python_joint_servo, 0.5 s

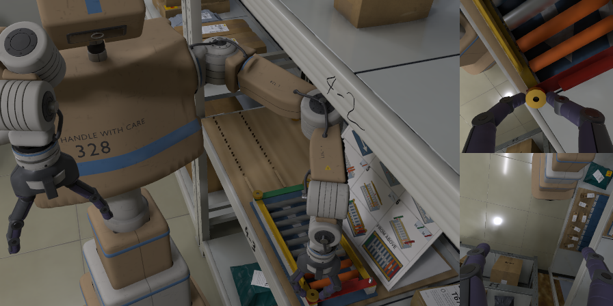R joints 150 9 -122 83 -85 60 59, 368 -180 453, 0 0 -100, 0 100 0, 126, tips 0 -74 146, 0 74 147. L joints 87 27 -107 67 -71 4 4, 463 293 70, 0 0 -100, 60 80 0, 25, tips 0 21 146, 0 -21 146. Torso joints 548. Base. Camera 958 -198 1046, -68 37 -64, 48 88 0
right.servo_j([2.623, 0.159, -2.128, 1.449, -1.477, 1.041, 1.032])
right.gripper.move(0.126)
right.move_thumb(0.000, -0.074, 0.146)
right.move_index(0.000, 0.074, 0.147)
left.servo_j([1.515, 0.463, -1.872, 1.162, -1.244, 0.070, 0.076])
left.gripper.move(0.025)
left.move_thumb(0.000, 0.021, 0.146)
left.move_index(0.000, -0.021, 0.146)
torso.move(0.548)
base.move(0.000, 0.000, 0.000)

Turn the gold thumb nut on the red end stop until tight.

left.servo_j([1.604, 0.441, -2.078, 1.222, -1.103, 0.178, -0.887])
left.gripper.move(0.007)
left.move_thumb(0.000, 0.005, 0.140)
left.move_index(0.000, 0.002, 0.137)
